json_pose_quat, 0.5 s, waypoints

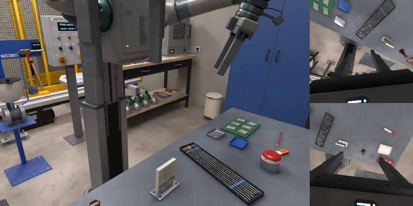R 530 -492 435, 0 0 -100, 0 -100 0, 128. L 533 -46 356, -34 -9 -94, 46 -88 -8, 66. Camera 753 -735 490, -54 76 -36, 81 58 2
{"right": {"position": [0.530, -0.492, 0.435], "rotation": [0.002, -1.000, 0.000, 0.001], "gripper": 0.128}, "left": {"position": [0.533, -0.046, 0.356], "rotation": [0.002, 0.954, 0.241, -0.177], "gripper": 0.066}}

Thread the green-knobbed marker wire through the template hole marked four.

{"right": {"position": [0.531, -0.492, 0.436], "rotation": [0.001, -1.000, 0.000, 0.000]}, "left": {"position": [0.462, -0.046, 0.242], "rotation": [0.005, 0.875, 0.388, -0.290], "gripper": 0.045}}
